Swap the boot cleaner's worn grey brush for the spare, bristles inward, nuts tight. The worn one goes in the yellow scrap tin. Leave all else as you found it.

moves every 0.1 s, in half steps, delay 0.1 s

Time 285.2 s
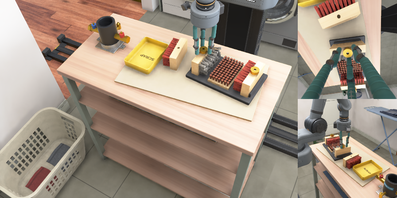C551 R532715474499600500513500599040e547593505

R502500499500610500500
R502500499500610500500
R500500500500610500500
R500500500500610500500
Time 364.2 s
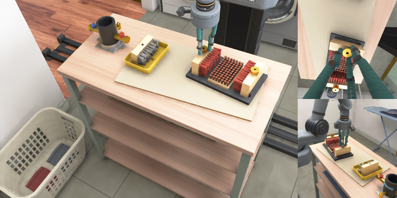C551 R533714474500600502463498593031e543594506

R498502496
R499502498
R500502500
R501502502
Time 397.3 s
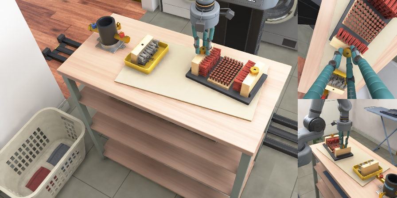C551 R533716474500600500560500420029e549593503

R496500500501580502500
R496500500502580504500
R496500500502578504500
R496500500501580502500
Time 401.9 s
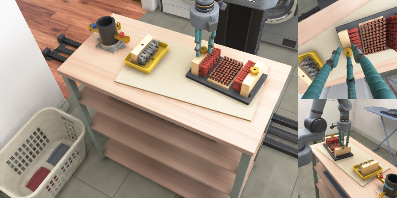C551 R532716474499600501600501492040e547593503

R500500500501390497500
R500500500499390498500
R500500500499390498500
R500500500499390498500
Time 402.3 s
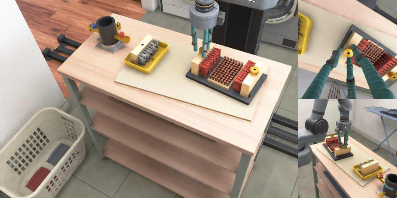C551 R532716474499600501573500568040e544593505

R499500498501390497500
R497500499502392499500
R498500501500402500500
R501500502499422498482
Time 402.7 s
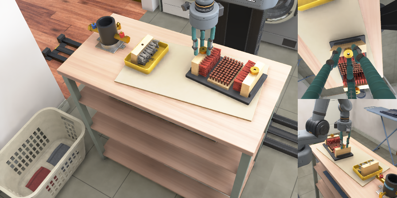C551 R532716474499600501499499600040e542594506

R501500502499456498500
hold
hold
hold
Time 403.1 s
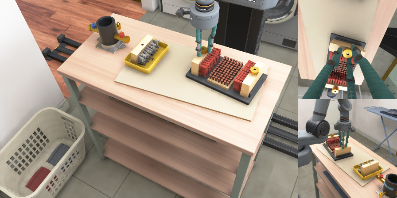C551 R533716474500600500462500592032e541594507

hold
hold
hold
R494500500501504502500
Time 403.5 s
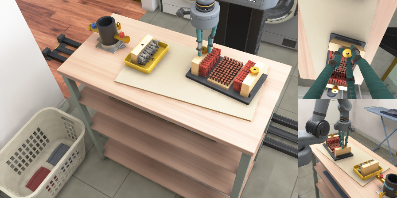C551 R533716474500600500462500592030e541594507

R494500500501518502500
R494500500501538502500
R494500500501560502500
R494500500501570502500
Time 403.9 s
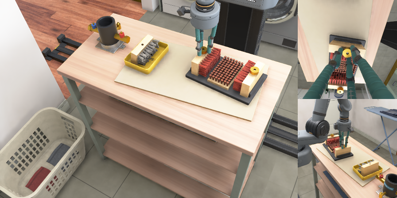C551 R533716474500600500478500598030e541594507

R498500501500476500500
hold
hold
hold
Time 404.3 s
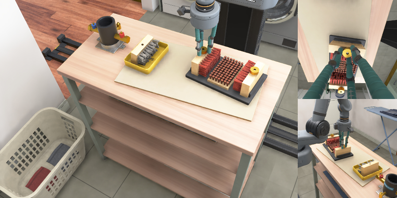C551 R533716474500600500475500597030e541594507

hold
R498500501500498500515
hold
hold
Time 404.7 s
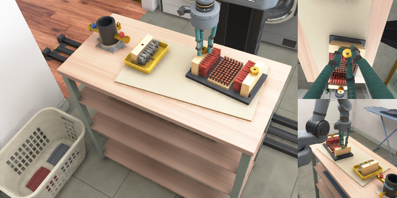C551 R533716474500600500474500597032e541594507

hold
hold
hold
R500492500
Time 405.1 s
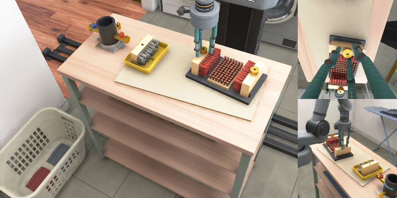C551 R532716474500600500474500596045e541594507

R500476500
R513462490
R537456474
R558464458
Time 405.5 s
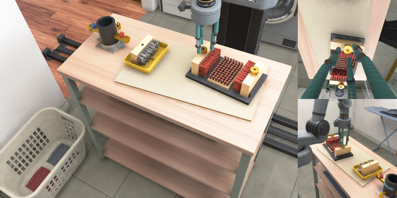C551 R534710472500600500474500597045e542593511

R575484446
R583498439
R583502439
R583500441
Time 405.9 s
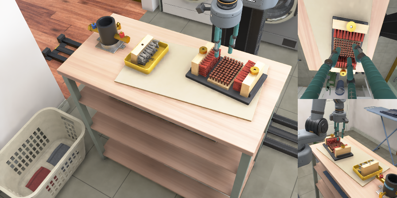C551 R551707460500600501474499597045e551593505

R583500441
R581502444
R571504448
R555506460
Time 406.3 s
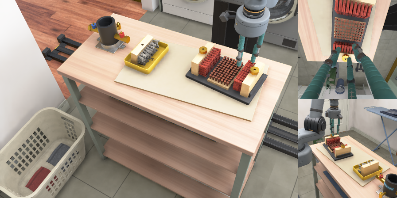C551 R568707447500600501474499597045e561596494

R533512475
R517512489
hold
hold
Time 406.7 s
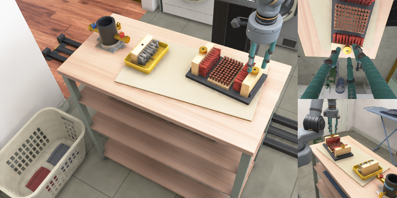C551 R575709442500600501474499597045e566599488

hold
R502512499
R506526498498500501500
R504530498
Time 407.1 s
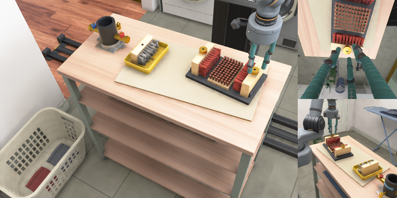C551 R575711442500600500474500597045e566599487

R502526499499500503500
R498514501
R500504500
hold
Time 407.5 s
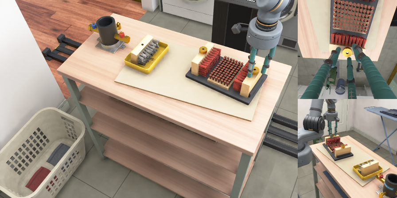C551 R576715442499600500474500596045e568600484

R500500500499500498476
hold
R498500501500500500500
R500500500
hold
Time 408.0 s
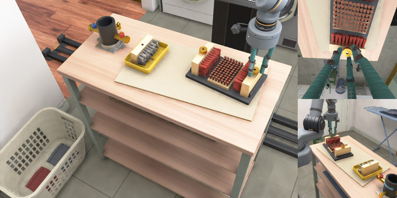C551 R576715442500600499474501597032e567600484

hold
hold
hold
R500500500500502500500
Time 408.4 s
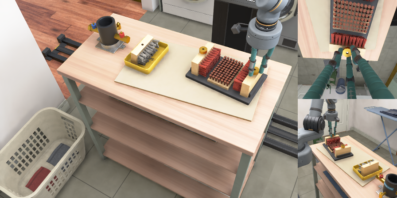C551 R576715442500600499474501597030e568600484

R500500500500516500500
R500500500500530500500
R500500500500536500500
R500500500500534500500
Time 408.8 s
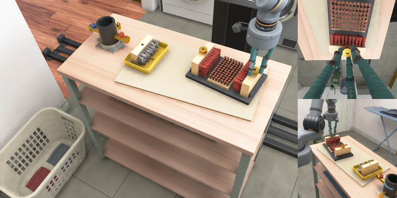C551 R576715442500600499485501599030e568600484

R500500500500522500500
R500500500500510500500
hold
hold
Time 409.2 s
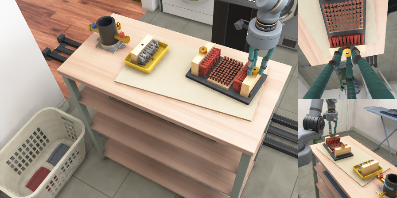C551 R576715442500600499500501600030e568600484

R500500500500502500514
hold
hold
hold
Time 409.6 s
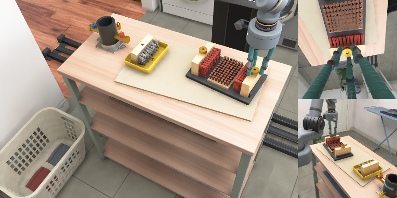C551 R576715442500600499501501600039e568600484

hold
hold
R500492500500500500540
R500480500500500500540
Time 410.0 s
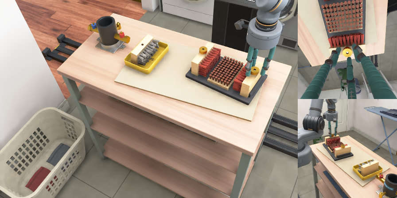C551 R576715442500600499501501600044e568600484

R500458500500500500540
R500436500500500500540
R500428500500500500540
R500432500500500500536
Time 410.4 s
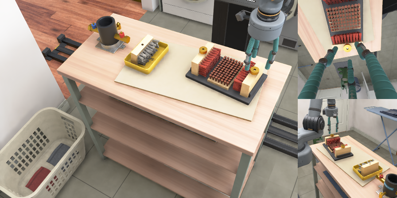C551 R576704442500600499501501600069e567597489

R500444500
R500460500
R500478500
R500490500
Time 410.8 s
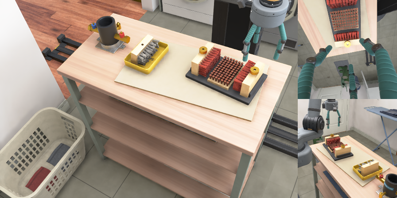C551 R576693442500600499501501600101e566595495

hold
hold
hold
hold
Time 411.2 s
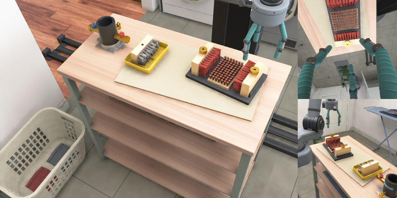C551 R576693442500600499502501600100e566595496

hold
hold
hold
hold
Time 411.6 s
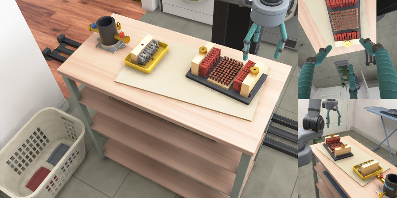C551 R576693442500600499502501600100e566595496

done
